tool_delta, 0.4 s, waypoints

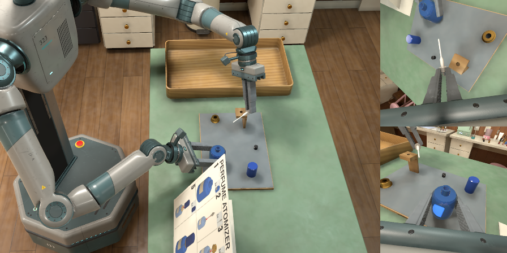R 108 1296 929, 83 47 29, 33 0 -94, 55. L 226 1228 1085, 12 87 -48, -52 47 71, 11. Base. Camera 1342, 1 77 63, 100 -1 0

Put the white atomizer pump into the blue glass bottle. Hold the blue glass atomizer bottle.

R499500500500500500490 L546478496522500551489 B500500500
